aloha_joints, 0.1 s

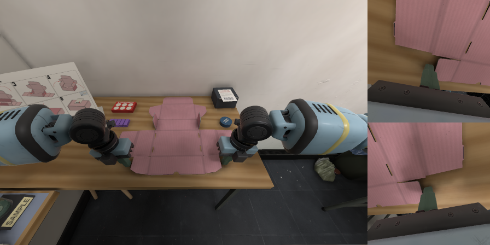R joints 119 47 -98 120 86 -75 73, 437 -161 19, -1 13 -99, 1 -99 -13, 0. L joints 120 55 -99 122 86 -75 68, 433 211 19, 0 -13 -99, 1 -99 13, 0. Torso joints 334. Base. Head -1 46. Camera 218 -1 456, 70 -1 -72, -1 -100 0
[2.092, 0.959, -1.726, 2.132, 1.505, -1.304, 1.182, 0.00, 2.085, 0.812, -1.715, 2.096, 1.497, -1.309, 1.272, 0.00, 0.334, 0.000, 0.000, 0.000, -0.012, 0.799]

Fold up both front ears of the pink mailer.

[2.088, 0.952, -1.736, 2.134, 1.482, -1.313, 1.198, 0.00, 2.089, 0.796, -1.734, 2.093, 1.478, -1.317, 1.289, 0.00, 0.334, 0.000, 0.000, -0.001, -0.013, 0.798]
